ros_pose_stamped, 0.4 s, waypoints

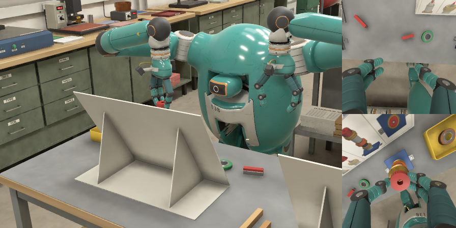R 428 -78 173, 0 0 -100, -46 -89 0, 32, tips 0 -24 144, 12 25 146, -12 25 146. L 363 278 207, 0 0 -100, -1 -100 0, 68, tips 0 43 146, 12 -42 146, -12 -42 146. Base. Camera 1498 726 637, -76 -55 -35, -57 82 -5
right_pose: {position: {x: 0.4279, y: -0.0777, z: 0.1727}, orientation: {x: -0.971, y: 0.239, z: 0.000, w: 0.002}}
right_gripper: {position: 0.0319}
right_thumb: {thumb_x: 0.0000, thumb_y: -0.0240, thumb_z: 0.1444}
right_index: {index_x: 0.0115, index_y: 0.0250, index_z: 0.1464}
right_middle: {middle_x: -0.0115, middle_y: 0.0249, middle_z: 0.1461}
left_pose: {position: {x: 0.3628, y: 0.2775, z: 0.2066}, orientation: {x: -1.000, y: 0.004, z: -0.001, w: 0.002}}
left_gripper: {position: 0.0679}
left_thumb: {thumb_x: 0.0000, thumb_y: 0.0434, thumb_z: 0.1457}
left_index: {index_x: 0.0115, index_y: -0.0415, index_z: 0.1464}
left_middle: {middle_x: -0.0115, middle_y: -0.0416, middle_z: 0.1464}
base: {forward: 0.0000, left: 0.0000, turn_left: 0.000}

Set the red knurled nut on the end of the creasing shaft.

right_pose: {position: {x: 0.4284, y: -0.0751, z: 0.1681}, orientation: {x: -0.971, y: 0.239, z: -0.001, w: 0.002}}
right_gripper: {position: 0.0171}
right_thumb: {thumb_x: 0.0000, thumb_y: 0.0064, thumb_z: 0.1306}
right_index: {index_x: 0.0115, index_y: -0.0008, index_z: 0.1365}
right_middle: {middle_x: -0.0115, middle_y: -0.0003, middle_z: 0.1371}
left_pose: {position: {x: 0.3626, y: 0.2776, z: 0.2066}, orientation: {x: -1.000, y: 0.004, z: -0.001, w: 0.002}}
left_gripper: {position: 0.0680}
left_thumb: {thumb_x: 0.0000, thumb_y: 0.0434, thumb_z: 0.1458}
left_index: {index_x: 0.0115, index_y: -0.0426, index_z: 0.1464}
left_middle: {middle_x: -0.0115, middle_y: -0.0425, middle_z: 0.1465}
base: {forward: -0.0001, left: 0.0000, turn_left: 0.000}
